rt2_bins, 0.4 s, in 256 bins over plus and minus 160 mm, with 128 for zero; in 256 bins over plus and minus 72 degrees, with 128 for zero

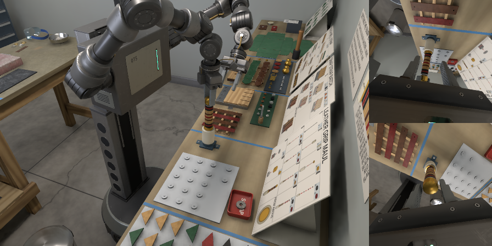R 432 7 226, 0 -1 -100, 77 -63 0, 43. L 432 166 205, 0 -64 -77, 100 0 0, 50. Base. Camera 852 -794 787, -45 67 -60, 84 54 -3

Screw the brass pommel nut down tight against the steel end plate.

0 128 128 128 128 129 213 155 128 128 128 128 128 128 140 128 128 128
